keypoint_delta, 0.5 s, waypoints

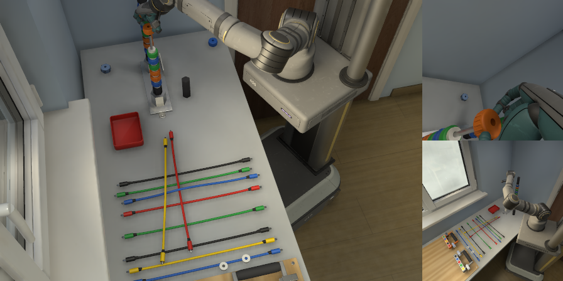R -186 997 1093, 5 100 6, -82 0 58, 17, tips 14 18 91, 14 59 92, 5 38 53. Base. Camera 1344, 0 82 57, 100 0 0

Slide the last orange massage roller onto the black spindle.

R506521507475502493500501476t499504498i500494498m500500501 B500500500
